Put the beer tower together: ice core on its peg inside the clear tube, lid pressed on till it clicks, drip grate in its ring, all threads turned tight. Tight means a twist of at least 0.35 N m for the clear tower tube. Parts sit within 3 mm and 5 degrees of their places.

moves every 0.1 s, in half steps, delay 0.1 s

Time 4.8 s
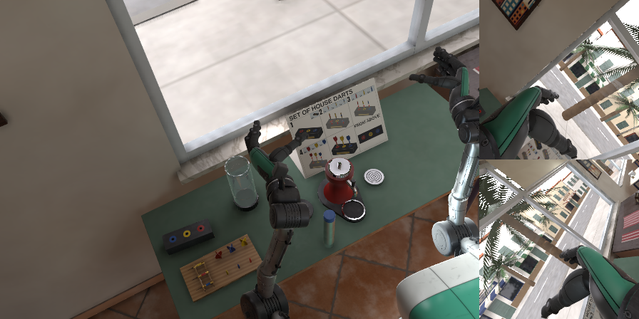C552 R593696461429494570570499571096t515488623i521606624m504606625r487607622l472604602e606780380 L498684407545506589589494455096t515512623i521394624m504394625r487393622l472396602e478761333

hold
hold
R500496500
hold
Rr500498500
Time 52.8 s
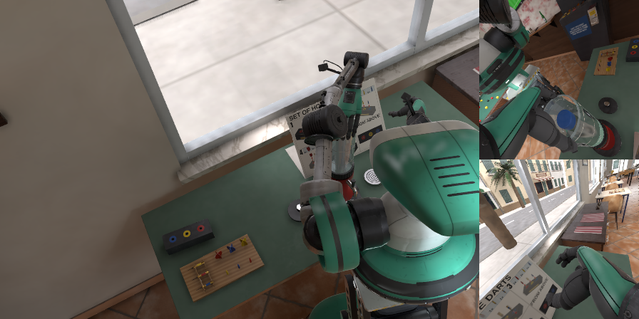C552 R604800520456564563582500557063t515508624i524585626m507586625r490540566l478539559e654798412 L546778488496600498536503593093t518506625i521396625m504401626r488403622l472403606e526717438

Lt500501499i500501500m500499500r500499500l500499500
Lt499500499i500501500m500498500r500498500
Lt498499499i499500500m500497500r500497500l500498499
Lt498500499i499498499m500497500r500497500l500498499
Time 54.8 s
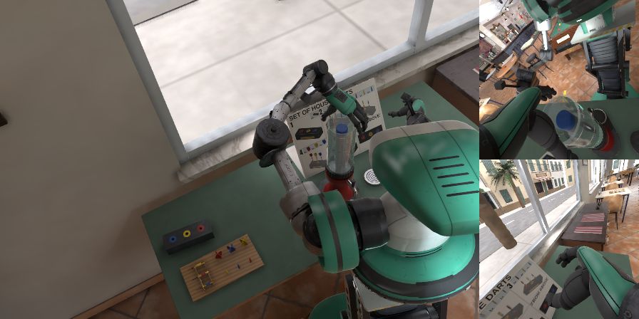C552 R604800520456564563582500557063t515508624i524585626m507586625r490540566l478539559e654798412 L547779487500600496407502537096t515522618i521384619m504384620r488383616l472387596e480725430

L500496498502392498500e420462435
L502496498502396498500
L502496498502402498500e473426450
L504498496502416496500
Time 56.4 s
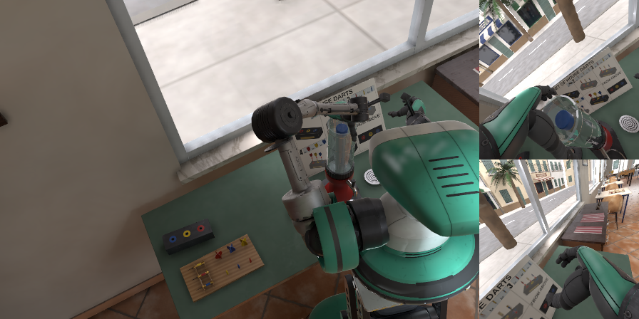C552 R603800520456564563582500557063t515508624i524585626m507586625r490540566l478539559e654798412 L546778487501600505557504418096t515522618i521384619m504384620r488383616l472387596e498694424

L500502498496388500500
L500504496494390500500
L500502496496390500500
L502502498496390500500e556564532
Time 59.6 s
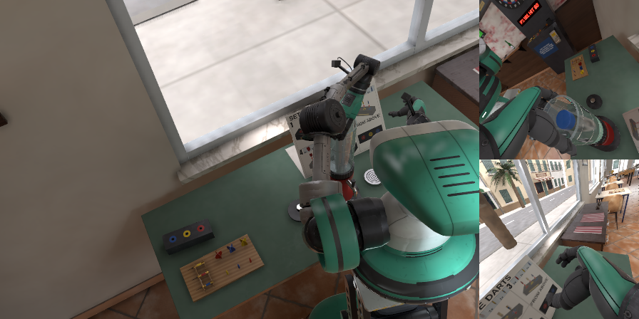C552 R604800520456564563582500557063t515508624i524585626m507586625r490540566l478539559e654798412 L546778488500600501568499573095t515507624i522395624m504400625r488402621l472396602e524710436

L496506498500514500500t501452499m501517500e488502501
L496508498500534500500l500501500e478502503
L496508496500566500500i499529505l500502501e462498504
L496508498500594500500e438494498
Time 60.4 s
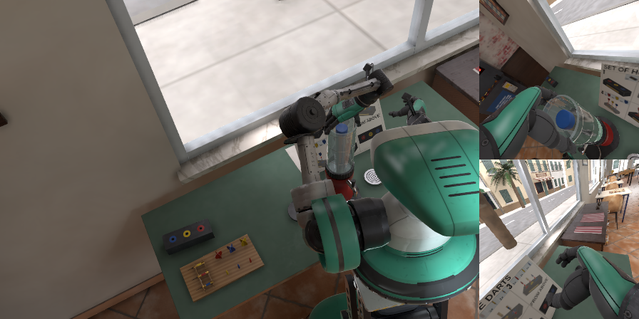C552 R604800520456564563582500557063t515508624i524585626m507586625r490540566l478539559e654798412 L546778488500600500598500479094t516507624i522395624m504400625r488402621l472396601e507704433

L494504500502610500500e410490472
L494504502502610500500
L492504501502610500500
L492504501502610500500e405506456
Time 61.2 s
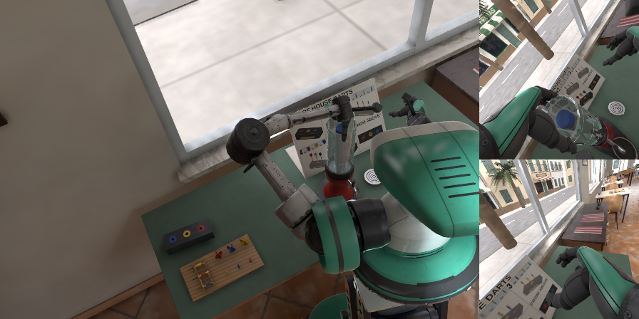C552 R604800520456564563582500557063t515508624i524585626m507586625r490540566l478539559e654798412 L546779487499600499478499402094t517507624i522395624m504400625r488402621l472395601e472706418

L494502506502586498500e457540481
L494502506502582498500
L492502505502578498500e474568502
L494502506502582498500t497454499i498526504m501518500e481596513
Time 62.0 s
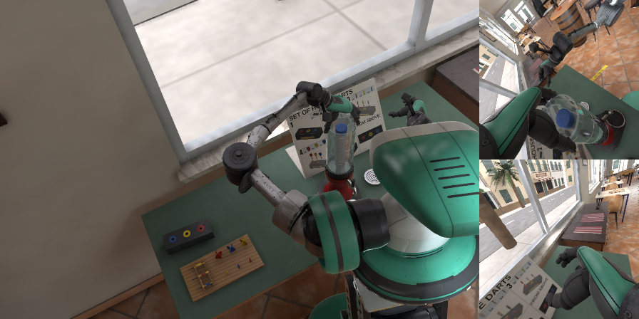C552 R604800520456564563582500557063t515508624i524585626m507586625r490540566l478539559e654797412 L546779487499600501400499495093t515505625i522395624m504399626r488402621l472395601e470732424

L498506504500610498500
L498506502498610500500e601500557
L498506502498610500500t499456500i498528505m501520500
L496506504500610500500e613492543
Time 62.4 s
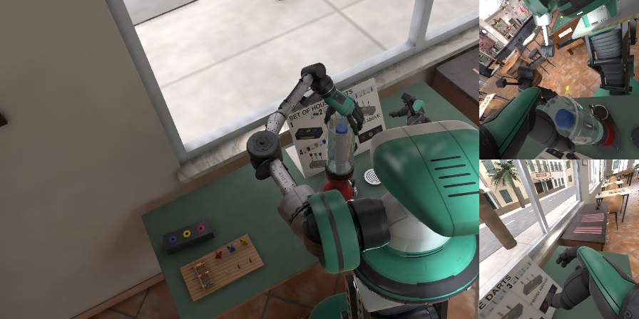C552 R604800520456564563582500557063t515508624i524585626m507586625r490540566l478539559e654798412 L546779487500600501427499568093t513505625i522394624m504399626r488402621l472395601e489734435

L498508502500610500500
L500508502500604502500t502456500e607468521
L500508500500592502500e592442510
L500508500500582502500e580438499
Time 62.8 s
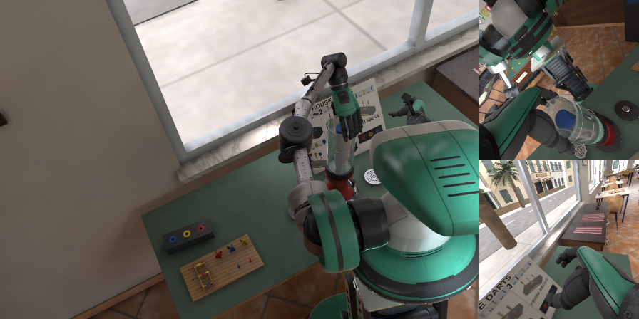C552 R604801520456564563582500557063t515508624i524585626m507586625r490540566l478539559e654798412 L546779488501600501492499600095t513507624i521395624m504400626r488402621l472395601e510727440

L498504500500570502500t503454501m501518500e560454496
L498500500500554502500t503457501i498527505m501517500e538472494
L498500500500534500500t501479503i499512503m501508500
L498500500t499499500i500499500m500499500
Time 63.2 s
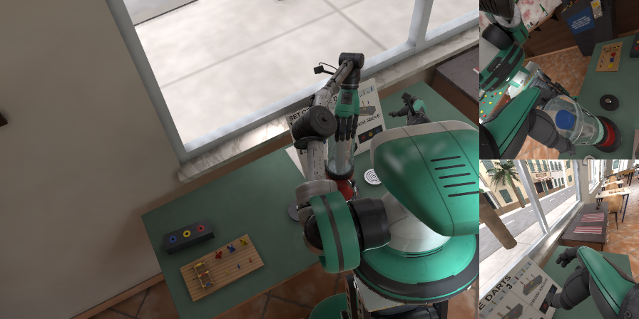C552 R604800520456564563582500557063t515508624i524585626m507586625r490540566l478539559e654798412 L546779488501600500530500595095t514508624i521395624m504400626r488402621l472395601e519720439

Lt499500500r500499500l500499499
Lt499500500i500499499m500498500r500498500l500498499
Lt499500500i500498499m500498500r500497500l500497498
Lt500501500i500494497m500496500r500496500l500496498
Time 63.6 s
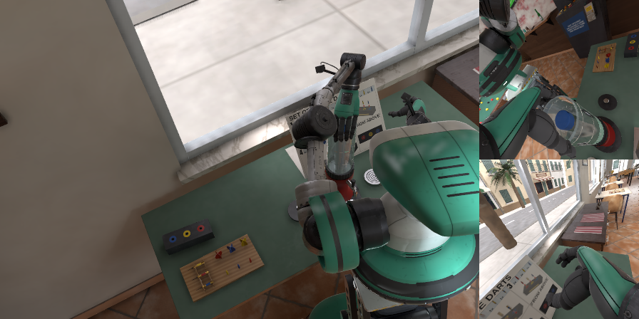C552 R604800520456564563582500557063t515508624i524585626m507586625r490540566l478539559e654798412 L545779487500600500532500595096t513512623i521392623m504398626r488400621l472393600e519720439

Lt501509496i500490493m500490496r500486496l500491493
Lt502513493i500485489m500488494r500485494l499490492
Li500489492m500490495l500493495
Lt501504498i500498499r500495498l500498499
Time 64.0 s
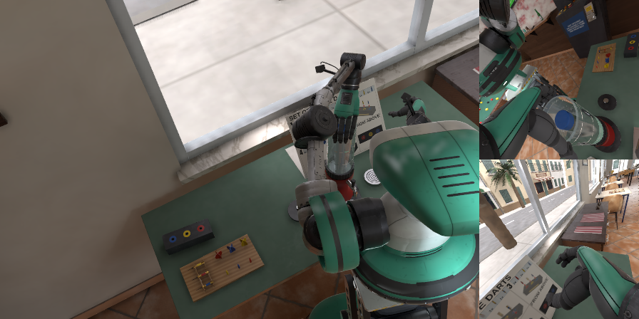C552 R604800520456564563582500557063t515508624i524585626m507586625r490540566l478539559e654798412 L545779488500600500532500595096t515524617i521379614m504386621r488385616l471383592e519720439

Lt500499500i500505504l500502502
Lt500497500i500506504l500503503
Li500504502l500503503
hold
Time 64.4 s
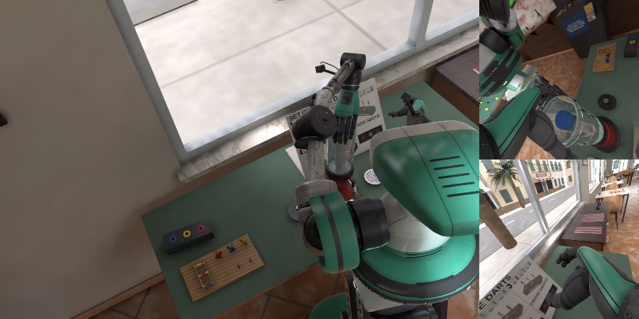C552 R604800520456564563582500557063t515508624i524585626m507586625r490540566l478539559e654798412 L545779488500600500532500595096t515522617i521384618m504384620r488383616l472386595e519720439

L500498500500490500500t502500500
L500498500500476500500
L500500500500448500500e472516502
L498500500500418500500t499500500e442524502
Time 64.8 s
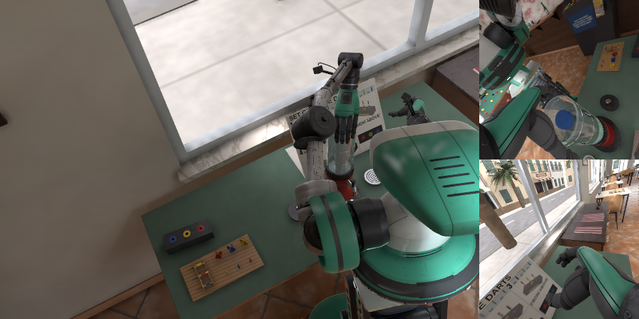C552 R604800520456564563582500557063t515508624i524585626m507586625r490540566l478539559e654798412 L546778488500600500513500599096t517522617i521385618m504384620r488383616l472387596e516722439

L496500500500398500500
L496500500498392500500
L498496500498392498500
L498496500500392498500e382506466
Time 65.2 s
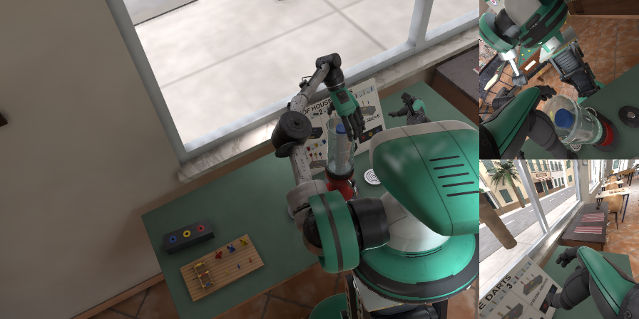C552 R604800520456564563582500557063t515508624i524585626m507586625r490540566l478539559e654798412 L545779488499600500441499581096t515521618i521385618m504384620r488383616l472387596e497723437

L500494498500392498500
L500496498500392496500e395486447
L500496500500392496500
L500496500500392498500e428458439
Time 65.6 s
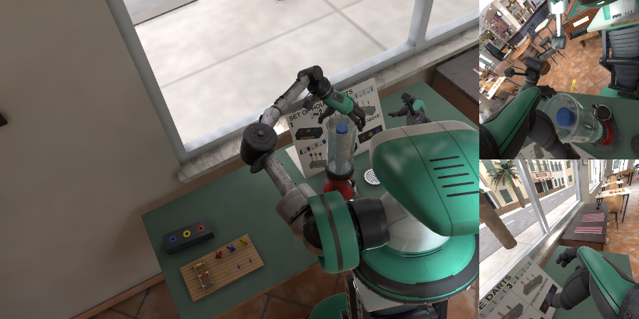C552 R604800520456564563582500557063t515508624i524585626m507586625r490540566l478539559e654798412 L545779488499600500401499515096t515521618i521385618m504384620r488383616l472387596e476721426

L502498498500396498500
L504498496500400498500e477424448
L506500496502406498500
L508500499502412498500e552378465
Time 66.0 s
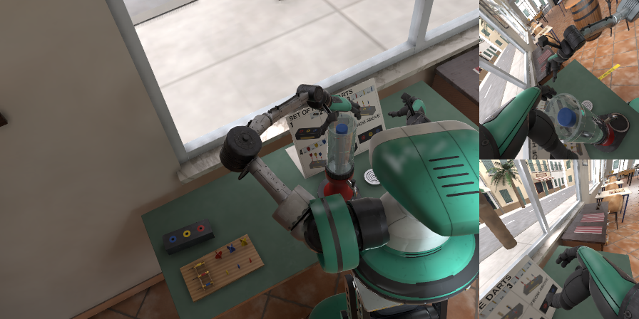C552 R603801520456564563582500557063t515508624i524585626m507586625r490540566l478539559e654798412 L545779488500600500417499444096t515521618i521385618m504384620r488383616l472387596e471706416

L508498497500418498500e602360471
L500498498500428500500e614380473
L498500498500440502500e583430483
L498500498500448502500e555464492
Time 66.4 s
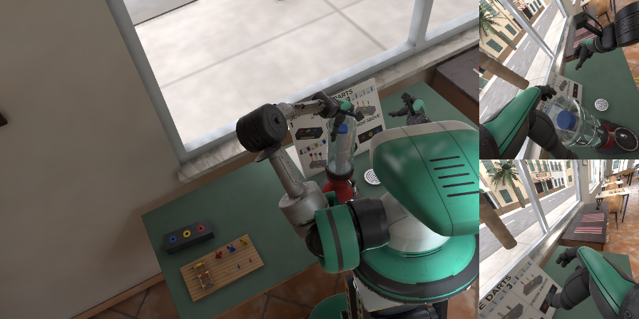C552 R604800520456564563582500557063t515508624i524585626m507586625r490540566l478539559e654798412 L546779487500600500457500410096t515521618i521385618m504384620r488383616l472387596e490683411

L496500502500450500500e544476497
L496502502500438500500e532492506
L500500500500416500500e517514523
L504500500500398500500e507538545
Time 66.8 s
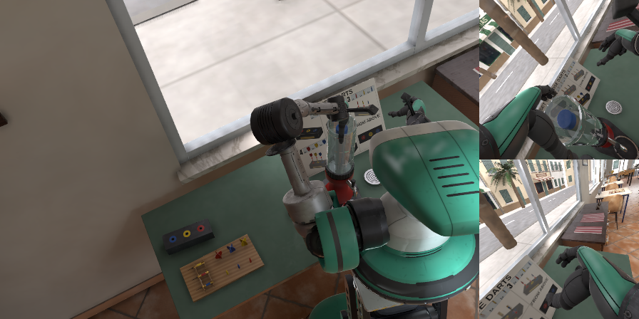C552 R603800520456564563582500557063t515508624i524585626m507586625r490540566l478539559e654798412 L545779488500600500503500400096t515521618i521385618m504384620r488383616l472387596e496682413

L502498500498392500500e508556561
L500500500498392500500e514572569
L498502500498392500500e519586571
L498504498496392500500e528590566
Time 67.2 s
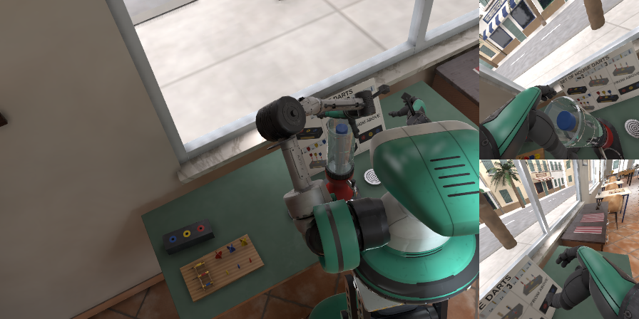C552 R604800520456564563582500557063t515508624i524585626m507586625r490540566l478539559e654798412 L545778488500600502573501431096t515521618i521385618m504384620r488383616l472387596e498696426

L498502498496392500500
L500502496496392500500
L502502496496392500500
L500502496496392500500
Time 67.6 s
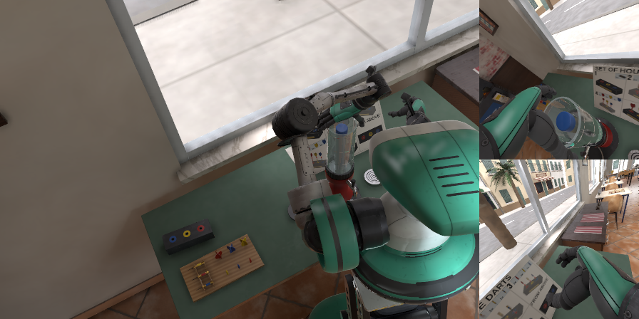C552 R604800520456564563582500557063t515508624i524585626m507586625r490540566l478539559e654798412 L545778488500600501600500504096t515521618i521385618m504384620r488383616l472387596e509708435

L500502498496392498500e536564524
L498502500498408498500e527548516
L498506498496434500500e542500501
L500502498498456500500e553464487
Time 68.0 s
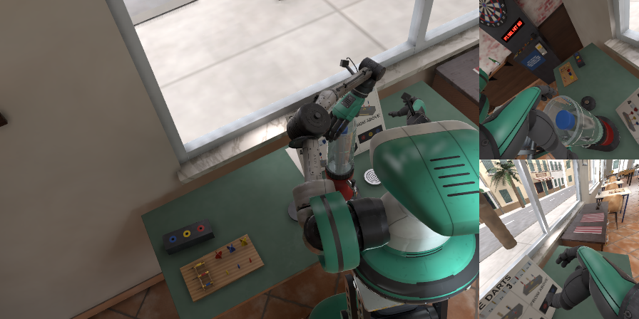C552 R603800520456564563582500557063t515508624i524585626m507586625r490540566l478539559e654798412 L545779488500600500577500564096t515521618i521385618m504384620r488383616l472387596e517716438

L502496500502474500500e541468489
L502496500502488500500
Le508494497
hold
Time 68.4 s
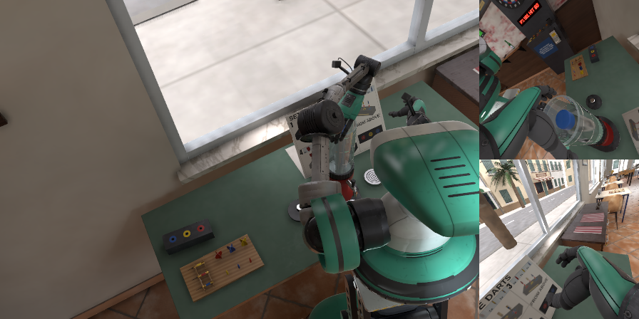C552 R604800520456564563582500557063t515508624i524585626m507586625r490540566l478539559e654798412 L546778488500600501568499574096t515521618i521385618m504384620r488383616l472387596e523711436

hold
hold
L500502498498500500500t500497502i500503502m500503502r500504502l500503502
L500504496t500496502i500502501m500502501r500506504l500506504
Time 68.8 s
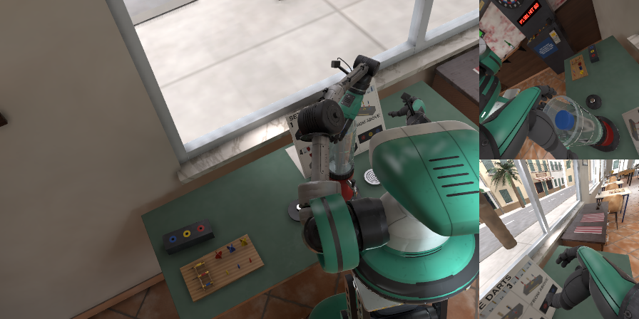C552 R604800520456564563582500557063t515508624i524585626m507586625r490540566l478539559e654798412 L545779488500600500568500573096t515521618i521385619m504385621r488384617l472388596e523711436

Lt500481505i500509503m500506501r500506503
Lt500498501i500503502m500505502r500504502
Lm500504503r500506502l500505504
Lt500511496i500499501
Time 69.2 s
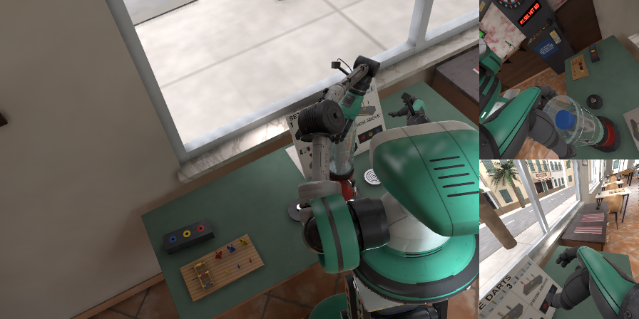C552 R604800520456564563582500557063t515508624i524585626m507586625r490540566l478539559e654798412 L545779487500600500568500573096t515514621i521390621m504390623r488391620l472393600e523711436

Li500504502m500504502r500504501
Li500505503m500505501r500505501l500503502
Li500505503m500505501r500506500l500503502
Lt500501500i500504502m500504501r500505500l500504502
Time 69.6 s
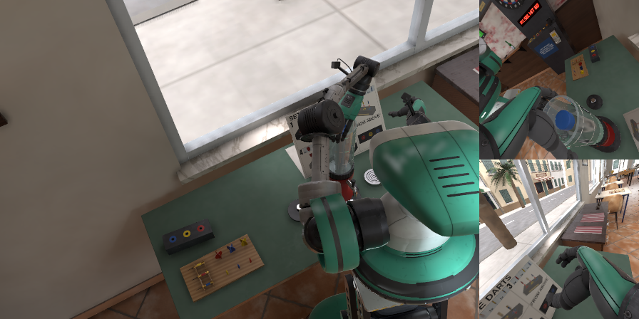C552 R604800520456564563582500557063t515508624i524585626m507586625r490540566l478539559e654798412 L545779487500600500568500573096t515521618i521394624m504395625r488398622l472398604e523711436

Li500499500m500506500r500505500
Li500499500r500505500l500502501
Lm500504500r500505500l500497499
Lm500505500r499505500
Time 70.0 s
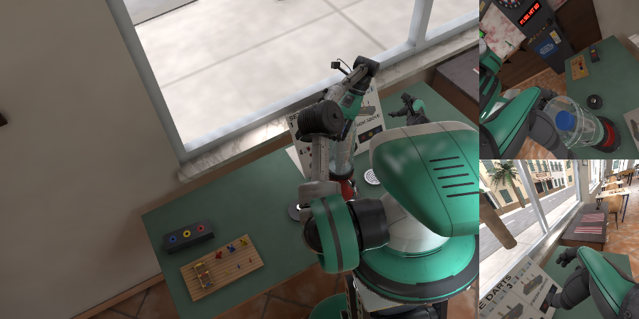C552 R604800520456564563582500557063t515508624i524585626m507586625r490540566l478539559e654798412 L545779487500600500568500573096t515521618i521393624m504401625r488405621l472400605e523711436

Lm500501500r499505500l501502501
Lt500482505i500510503m500505500r500497500
Lt500464507i499520505m500510500r500495500l500502501
Lt501452504i499527505m500515500
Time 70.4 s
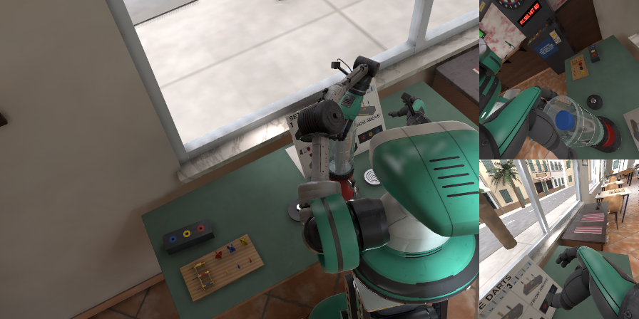C552 R604800520456564563582500557063t515508624i524585626m507586625r490540566l478539559e654798412 L545779487500600500568500573094t515509622i521398625m504403625r487404622l473402606e523711436

Lt501459501
L502502500498502500500t502452500i499533502m501524498r500504500l500503501
L500504500498516500500t502449500i499535500m501525497r500509500l500508503e494502502
L500506498500534500500r500510500l500508503e484496501
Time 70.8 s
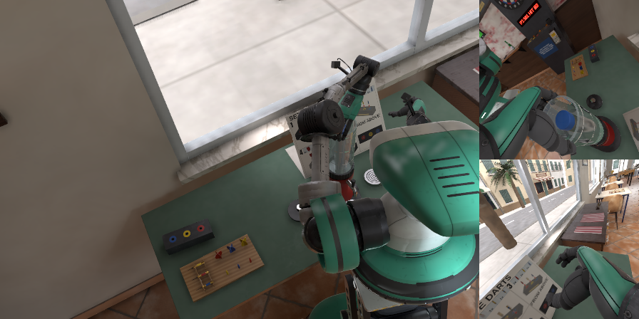C552 R604800520456564563582500557063t515508624i524585626m507586625r490540566l478539559e654798412 L545779487501600500571500570091t515509623i521402626m504403625r487407621l472406607e522711436

L500508498500566500500t501447500i499529500r500506500e464496502
L500508500500594502500i499527500r501506500e444500500
L500506500500608502500e440488494
L500506500500612502500
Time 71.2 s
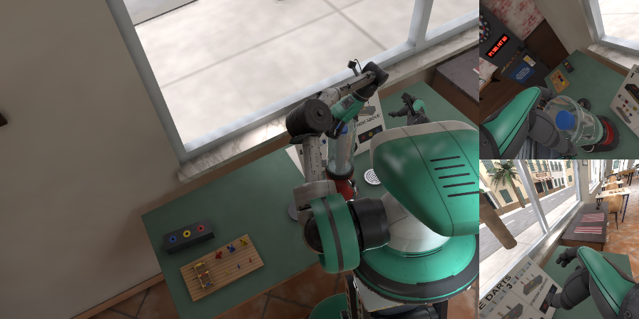C552 R604800520456564563582500557063t515508624i524585626m507586625r490540566l478539559e654798412 L545779488501600500598499518092t517510624i522403625m504404625r487409621l472411609e512709435

L500506500502614502500
L500504498502612502500
L500504498502612502500t498447500e416490472
L498504498502612502500
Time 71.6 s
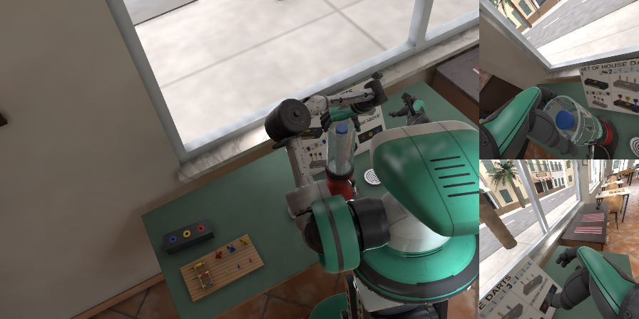C552 R604800520456564563582500557063t515508624i524585626m507586625r490540566l478539559e654798412 L545779488501600499581499441092t517510624i522403625m504404625r488409621l472411609e496703430

L498504498502612500500
L496504498504612500500e409508456
L496502498504612500500
L494502498504608500500t496447500e423524457
